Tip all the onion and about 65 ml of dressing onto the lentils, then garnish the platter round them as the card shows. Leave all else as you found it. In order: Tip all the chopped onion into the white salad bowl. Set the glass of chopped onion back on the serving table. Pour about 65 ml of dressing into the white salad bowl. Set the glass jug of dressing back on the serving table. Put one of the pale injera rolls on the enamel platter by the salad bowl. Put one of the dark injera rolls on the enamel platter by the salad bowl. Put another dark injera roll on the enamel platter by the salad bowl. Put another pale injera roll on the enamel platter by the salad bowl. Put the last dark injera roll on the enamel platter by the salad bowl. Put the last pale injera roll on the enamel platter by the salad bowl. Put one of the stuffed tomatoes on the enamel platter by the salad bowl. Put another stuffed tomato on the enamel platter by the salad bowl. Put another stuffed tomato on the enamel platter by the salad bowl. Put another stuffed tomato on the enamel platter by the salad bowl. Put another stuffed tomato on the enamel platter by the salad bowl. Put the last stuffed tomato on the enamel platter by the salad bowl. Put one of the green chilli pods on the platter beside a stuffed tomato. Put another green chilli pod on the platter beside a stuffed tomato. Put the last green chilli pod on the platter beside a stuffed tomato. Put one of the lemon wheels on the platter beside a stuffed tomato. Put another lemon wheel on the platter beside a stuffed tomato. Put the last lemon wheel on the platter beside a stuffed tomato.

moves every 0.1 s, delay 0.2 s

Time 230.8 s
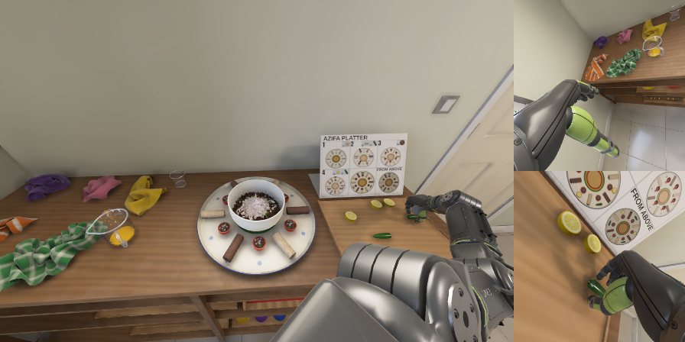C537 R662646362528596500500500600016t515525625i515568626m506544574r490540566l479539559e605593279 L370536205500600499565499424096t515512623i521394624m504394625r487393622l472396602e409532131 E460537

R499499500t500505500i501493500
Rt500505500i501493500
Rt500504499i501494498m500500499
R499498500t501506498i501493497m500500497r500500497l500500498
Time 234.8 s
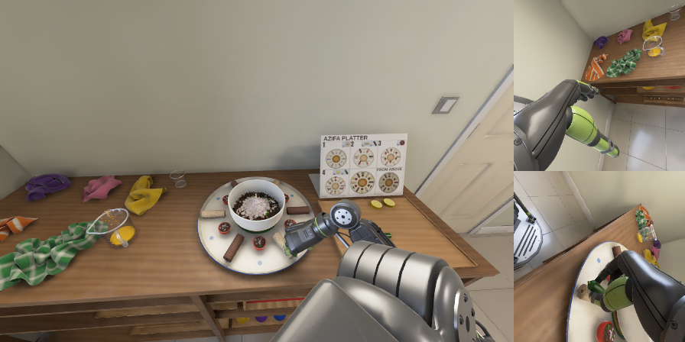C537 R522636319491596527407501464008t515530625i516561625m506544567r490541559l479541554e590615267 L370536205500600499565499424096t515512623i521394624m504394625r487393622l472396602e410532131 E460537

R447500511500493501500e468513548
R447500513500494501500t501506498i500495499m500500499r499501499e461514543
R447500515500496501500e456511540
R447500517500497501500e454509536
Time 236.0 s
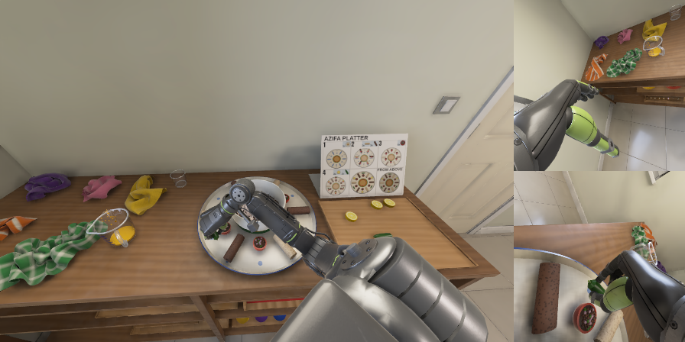C537 R457640335485596523416501445007t516530624i515561626m506545566r490542559l479541554e543622307 L371536205500600499565499424096t515512623i521394624m504394625r487393622l472396602e410532131 E460537

R501511500
hold
R501500500
hold
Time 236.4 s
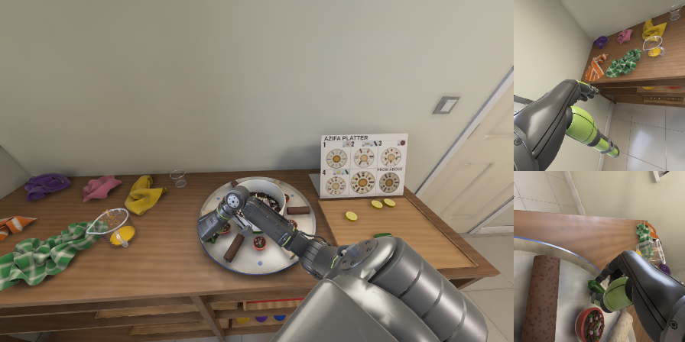C537 R456646336485596524416500445007t516530624i515561626m506545566r490542559l479541554e542623305 L371536205500600499565499424096t515512623i521394624m504394625r487393622l472396602e410532131 E460537

hold
hold
R503499501
hold
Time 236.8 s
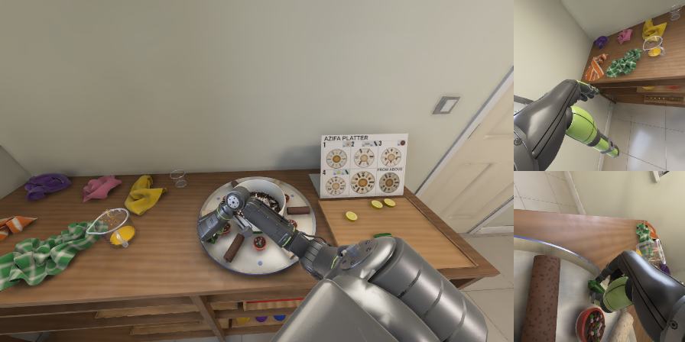C537 R456646335485596524416500445007t516530624i515561626m506545566r490542559l479541554e543623305 L371536205500600499565499424096t515512623i521394624m504394625r487393622l472396602e410532131 E460537

R503499500
hold
hold
hold
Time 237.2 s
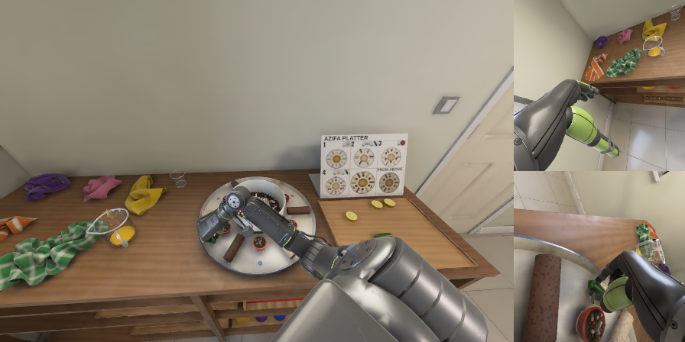C537 R457646336485596524416500445007t516530624i515561626m506545566r490542559l479541554e543623305 L371536205500600499565499424096t515512623i521394624m504394625r487393622l472396602e410532131 E460537

Rt500503499i501496499
Rt500501500i500499500
Rt500498500i500502500
Rt500496500i499504500
Rt500495500i499508499m500500501r500500501l500500501
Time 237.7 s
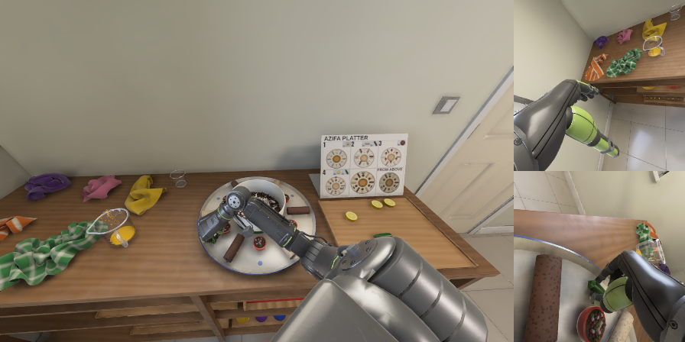C537 R457646336485596524416500445009t515529624i515562626m506545566r490542559l479541554e543623305 L371536205500600499565499424096t515512623i521394624m504394625r487393622l472396602e410532131 E460537

Ri500506499m500499503r500500502
Rt500499500i500503499m500499504l500500502
Rt500501500m500499504r500500502
R501495500i500499500m500499504r500500502l500500502
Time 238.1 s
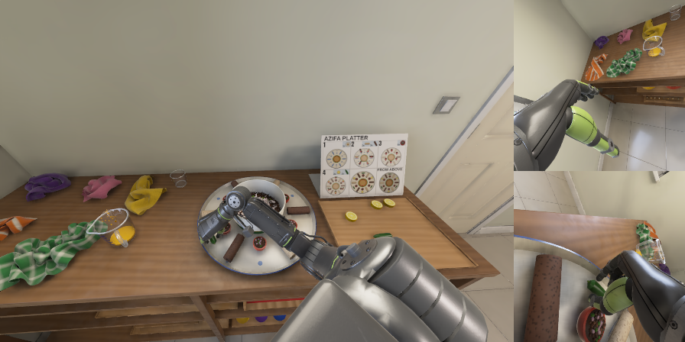C537 R457646336485596524416500445016t515525624i515569625m506543569r490542561l478541555e543623305 L371536205500600499565499424096t515512623i521394624m504394625r487393622l472396602e410532131 E460537

R501486500r500500502
R502474501m500500502r500500502l500500502
R504461501499501500500m500501502r500500502
R511454501498504500500r500500502e495491513
